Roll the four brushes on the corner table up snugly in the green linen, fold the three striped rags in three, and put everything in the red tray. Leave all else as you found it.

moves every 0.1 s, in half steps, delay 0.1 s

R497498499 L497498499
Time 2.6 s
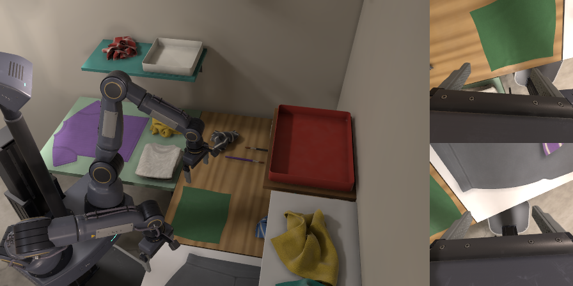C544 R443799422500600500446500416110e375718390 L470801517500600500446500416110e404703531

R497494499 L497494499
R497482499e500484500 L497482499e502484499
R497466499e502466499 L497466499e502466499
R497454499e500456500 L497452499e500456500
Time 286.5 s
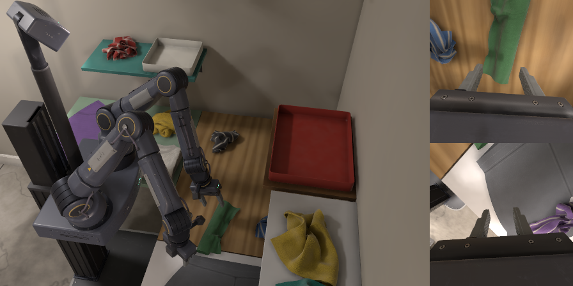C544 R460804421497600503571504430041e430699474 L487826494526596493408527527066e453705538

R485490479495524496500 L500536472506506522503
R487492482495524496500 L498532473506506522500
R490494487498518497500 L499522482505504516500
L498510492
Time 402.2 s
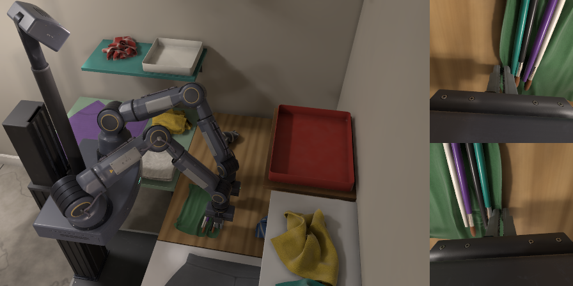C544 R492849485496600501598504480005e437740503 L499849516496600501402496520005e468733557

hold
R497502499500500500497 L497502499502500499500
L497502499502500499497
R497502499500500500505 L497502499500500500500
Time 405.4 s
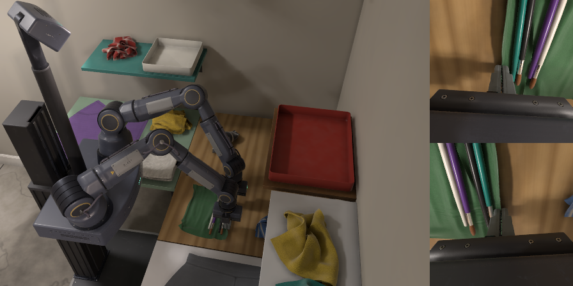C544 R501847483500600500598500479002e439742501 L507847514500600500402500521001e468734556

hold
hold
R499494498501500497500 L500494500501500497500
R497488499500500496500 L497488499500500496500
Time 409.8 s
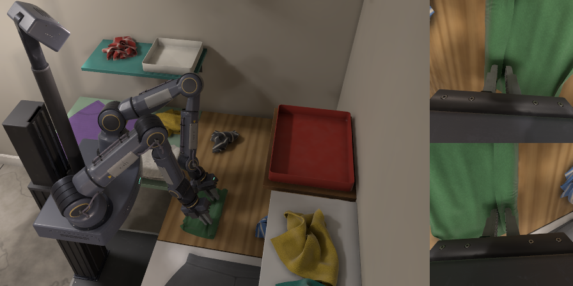C544 R481845487546588490586453482013e437717488 L488845518547588490414548518013e465728566

hold
hold
R496498498501500502500 L497498499501500502500
R493502497502500508500 L494502501502500508500
R492504498502500515503 L491502501504500514500
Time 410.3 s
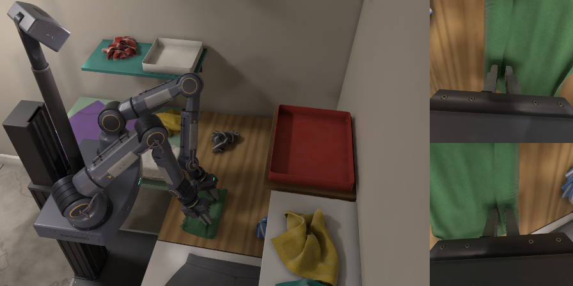C544 R481845487546589490587453482013e437717488 L488845518546588491414547518013e465728566

R488504500504500519500 L488502500504500519500
R486500504504500519506 L487500501504500519505e492470463
R483496503504500519500 L483496503504500519500e489464462
R481486504503500517503 L481488504504500519509
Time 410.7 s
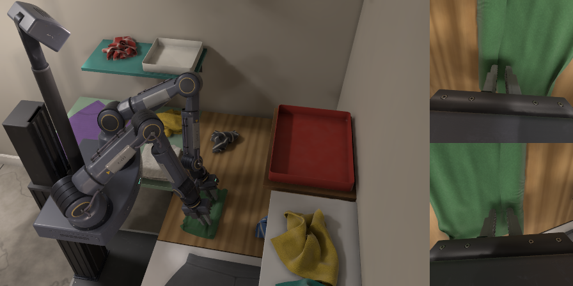C544 R479846487534594493592465481019e432718497 L486846519535593493409536519013e464723560

R484482500505500516500 L483482503504500519500
R487480501503500517500 L486480499503500517500e482464466
R490488499502500511500e485508521 L492486498502500511500e489480481
R493494500500500504500 L495494499
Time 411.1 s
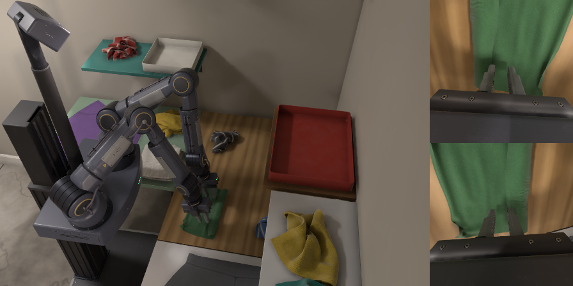C544 R477843488522597496595477480022e424720507 L483843520522597496405523520022e460715553

hold
hold
hold
hold
R477494505501500506503 L476494503501500506503
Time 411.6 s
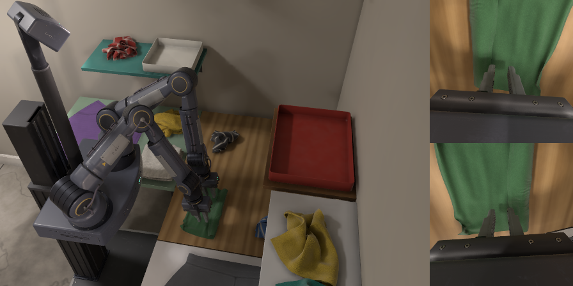C544 R476842488520598496596479480022e423720509 L483843519520598496404521520022e459714552

R454490509503500512506 L454490509503500512505
R443486511504500514500 L443486511504500514500
R445488510505500516508 L443488511504500514508
R445488510503500517500 L443488511503500517500
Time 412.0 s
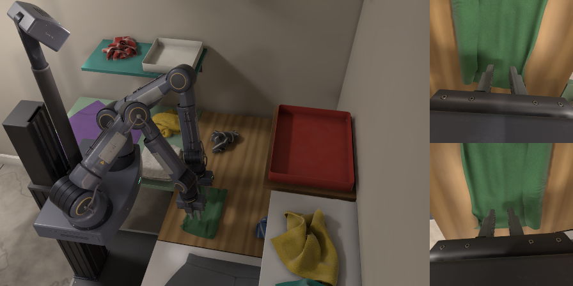C544 R467840490512599498597488480028e420718510 L474841521512599498403513521030e458712554

R449490508502500515500 L448490511502500515500
R466492506 L466492506502500511500
R487496501502500503500
R497500499501500502500
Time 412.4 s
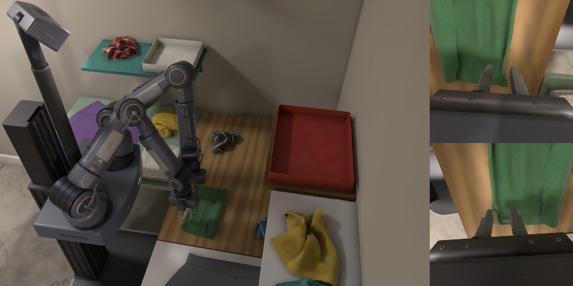C544 R459839492504600499598496479030e417715511 L466839523503600499402503521030e457711558

R499500498
hold
R497500499500500500497 L497500499500500500497
R496506500500500500497 L494508501
R492514502 L493516504
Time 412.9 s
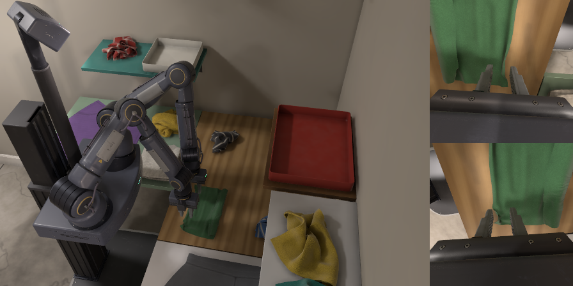C544 R459839492503600499598497479030e417716511 L466839523503600499402503521030e457711559

R489522502 L492520507
R488524503 L491522508501500497496
R489522502500500500496 L492522507
R491518501 L493520504500500500500
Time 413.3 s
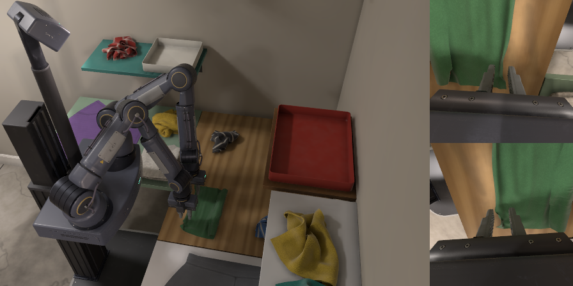C544 R457843493503600499598497479027e418718511 L464843525504600499402504521023e459713556

R496516500 L495516503
R498514501 L498512501
R498512501 L499512498
R497510499 L499510498500500500497
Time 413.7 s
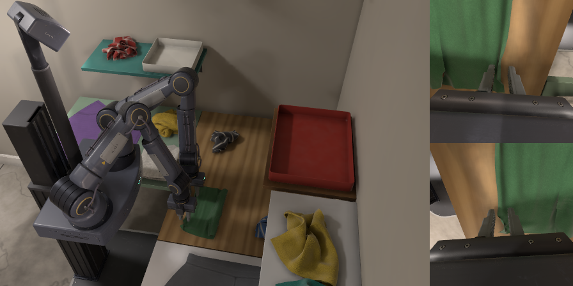C544 R456847493503600499598497480023e420720511 L464847526503600499402504521023e460715554

R498506497 L497506499
R499504498 L497504499
hold
hold
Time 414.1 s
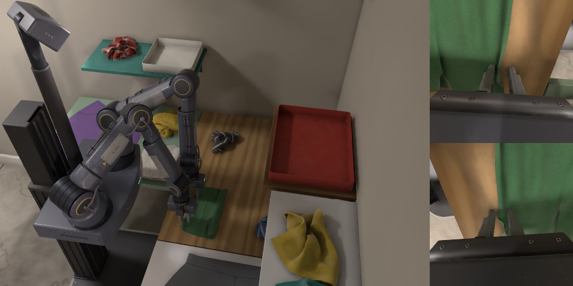C544 R456849493503600499598497479022e421722511 L464849526503600499402503520023e461717553

hold
hold
hold
R499500498500500500496 L500502500500500500496
hold
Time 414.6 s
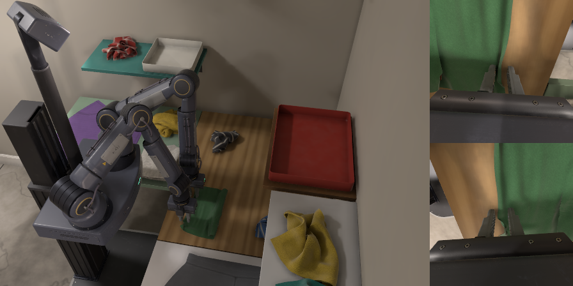C544 R456849493503600499598497479023e421722511 L464849525503600499402503520020e461717553

hold
L497502499
R497500499
hold
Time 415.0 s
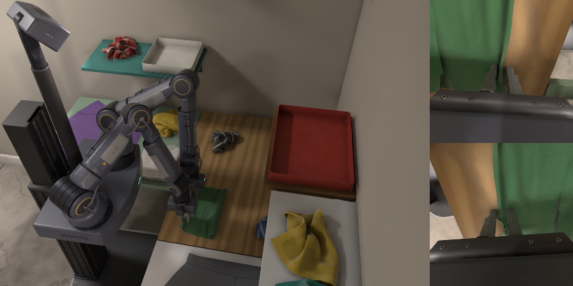C544 R456849493503600499598497479019e421722511 L464849525503600499402503520016e461717553

hold
hold
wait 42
R499500498502500499496 L497502499500500500496
hold
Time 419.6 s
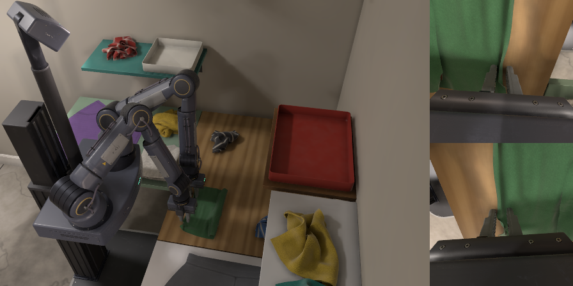C544 R456849493503600499598497480019e421722511 L464849525503600499402504520016e461717553

R497500499500500500500
hold
R497500499500500500497
hold
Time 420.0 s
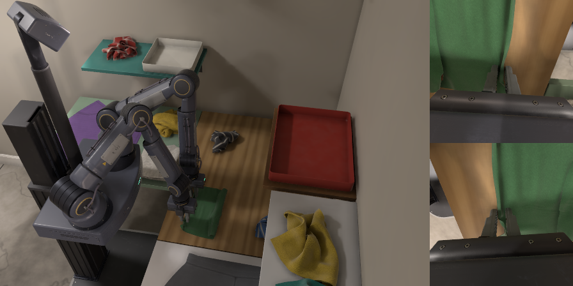C544 R456849493503600499598497479012e421721511 L464849525504600499402504521012e461717553

hold
hold
R497500499500500500497 L497502499500500500497
R499500498500500500507
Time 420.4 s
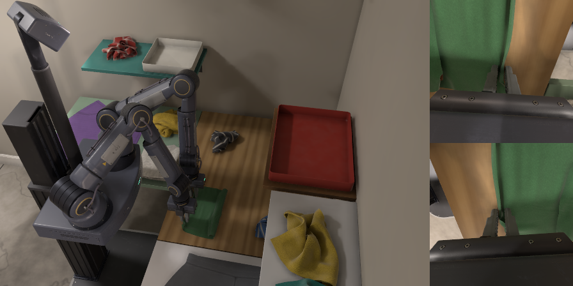C544 R456849493503600500598497479008e421721511 L464849525504600499402504521012e461717553

L497502499500500500497
L497502499501500502497
hold
L496502500500500500505
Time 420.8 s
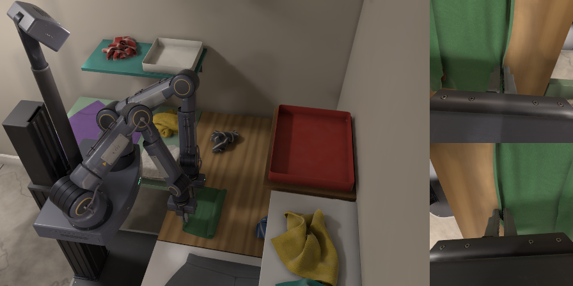C544 R456849493503600500598497479007e421721511 L464849525503600499402503521004e461717553

hold
hold
hold
hold
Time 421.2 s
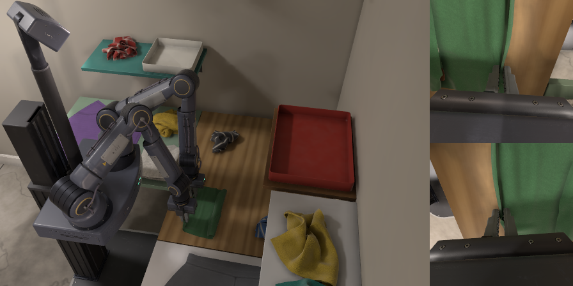C544 R456849493503600500598497479009e421721511 L464849525504600499402504521008e461717553

R497500499500500500497 L498502501502500499497
hold
hold
R499500498500500500506
L497502499501500502505
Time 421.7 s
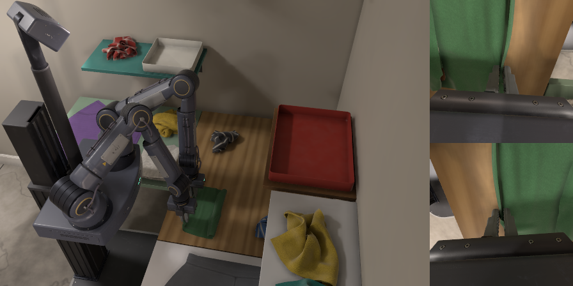C544 R456849493503600499598497479009e421721511 L464849526504600499402504521002e461716552

hold
hold
hold
R498500501500500500497 L497502499500500500497
hold
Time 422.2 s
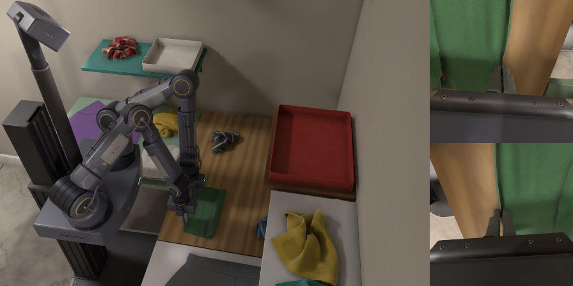C544 R456849493503600499598497479005e421721511 L464849526503600500402503521002e461717552

hold
R499500498500500500506 L499502498500500500497
R499502498500500500506
hold
